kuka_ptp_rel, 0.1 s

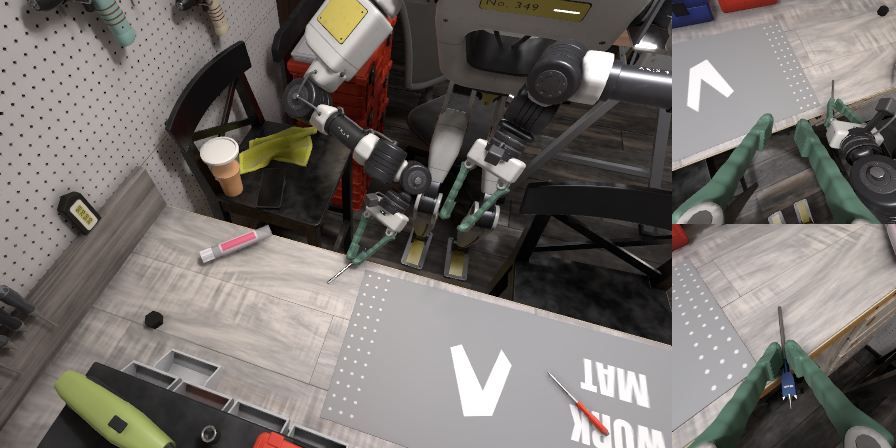R joints 67 32 -71 107 -34 -96 -52, 597 -247 20, 67 -38 -64, -49 -87 0, 4. L joints 124 9 -95 115 -75 -34 -16, 555 -43 220, 54 -30 -79, -49 -87 0, 30. Torso joints 441. Camera 1091 -109 896, -54 -20 -82, -32 95 -2

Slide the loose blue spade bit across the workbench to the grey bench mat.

R: PTP_REL {A1 -0.77, A2 0.20, A3 2.07, A4 1.43, A5 -0.02, A6 -1.11, A7 -1.94}
R: GRIP(43.8)
L: PTP_REL {A1 0.76, A2 -0.86, A3 -1.89, A4 -0.07, A5 1.84, A6 -0.67, A7 0.70}
SET_torso({t1 -1.0})
